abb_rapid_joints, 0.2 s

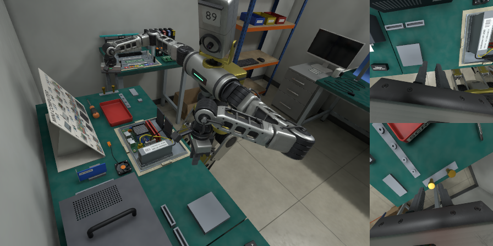R joints 86 86 -94 93 -91 82 -62, 378 -497 74, 0 0 -100, 94 -34 0, 34. L joints 129 78 -111 121 105 -100 23, 340 330 219, 0 0 -100, -34 -94 0, 21. Torso joints 372. Base. Camera 677 675 777, -47 -60 -64, -84 52 13
T_ROB_R: MoveAbsJ [86.3,85.5,-94.1,93.4,-90.5,82.2,-62.3], vmax, fine, tool0;
T_ROB_R: g_MoveTo 33.9;
T_ROB_L: MoveAbsJ [128.6,77.6,-111.4,120.5,105.3,-99.8,23.0], vmax, fine, tool0;
T_ROB_L: g_MoveTo 20.7;
Set_torso [372.5];
Set_base [0.0,0.0,0.0];

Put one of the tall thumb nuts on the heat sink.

T_ROB_R: MoveAbsJ [84.3,84.8,-95.1,92.9,-90.8,79.3,-62.0], vmax, fine, tool0;
T_ROB_L: MoveAbsJ [128.6,77.6,-111.4,120.6,105.3,-99.8,23.0], vmax, fine, tool0;
